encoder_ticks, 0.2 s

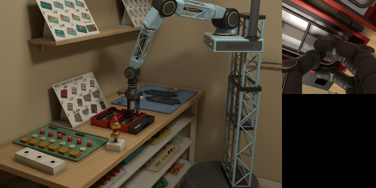R joints -33 74 -21 96 52 21 71, 665 166 67, -1 -7 -100, -7 -100 7, 8, tips 0 -17 176, 30 -16 152, 0 14 178, -30 -16 152. Torso joints 842. Camera 612 2224 825, 0 -96 -29, -100 0 0
1669,2891,1813,3135,2638,2290,2855,8,0,-17,176,30,-16,152,0,14,178,-30,-16,152,842

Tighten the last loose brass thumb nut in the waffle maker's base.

1716,2872,1878,3150,2533,2224,2633,8,0,-17,176,30,-16,152,0,15,178,-30,-16,152,842
